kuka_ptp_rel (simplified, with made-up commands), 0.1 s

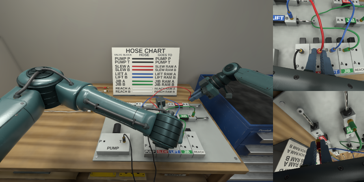R joints 86 45 -93 53 126 -71 -75, 614 -294 964, 16 57 -80, -96 26 -1, 11. L joints 94 2 -101 112 53 -84 100, 401 -93 965, 57 -15 -81, -25 -97 0, 11. Torso joints 401. Base. Head 0 34. Camera 118 0 1348, 83 0 -56, 0 -100 0

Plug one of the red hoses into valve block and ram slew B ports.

R: PTP_REL {A1 -0.40, A2 -0.34, A3 0.10, A4 -0.35, A5 -0.05, A6 0.24, A7 -0.18}
R: GRIP(0.3)
L: PTP_REL {A1 -0.42, A2 -0.10, A3 -0.41, A4 -0.42, A5 -0.51, A6 0.35, A7 -0.02}
L: GRIP(0.2)
